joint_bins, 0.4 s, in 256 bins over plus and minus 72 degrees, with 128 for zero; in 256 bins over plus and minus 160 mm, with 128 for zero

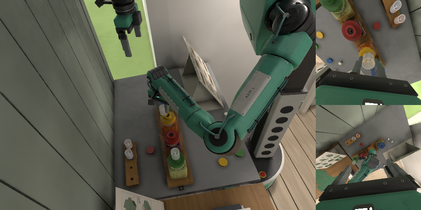R joints 120 -13 -110 57 129 -86 75, 594 187 613, 0 0 -100, -20 -98 0, 110. L joints 47 39 -64 106 57 -94 -64, 528 190 241, 1 1 -100, 86 -52 0, 35. Torso joints 889. Base. Camera 430 874 1062, 11 -65 -75, -99 -2 -13

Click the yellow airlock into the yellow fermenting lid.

128 128 128 128 128 128 128 255 127 126 127 130 126 127 132 3 128 128 128 128
